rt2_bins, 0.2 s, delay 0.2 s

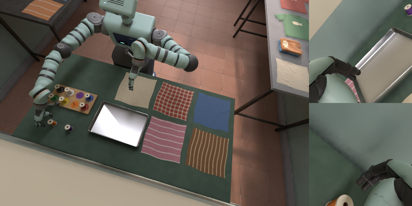R 809 -275 855, 0 0 -100, 98 -21 0, 49, tips 12 9 104, 18 71 105, 3 70 105. L 485 161 1014, 0 0 -100, -100 0 0, 81, tips 13 10 103, 18 -89 104, 3 -89 105. Base. Camera 926 347 1754, -42 -4 -91, -26 96 8

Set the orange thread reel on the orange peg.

0 127 128 121 128 128 128 104 128 129 128 128 127 128 128 128 128 128 128 128 128 128 128 0 128 128 128 128 128 128 128 128 128 128 128 128
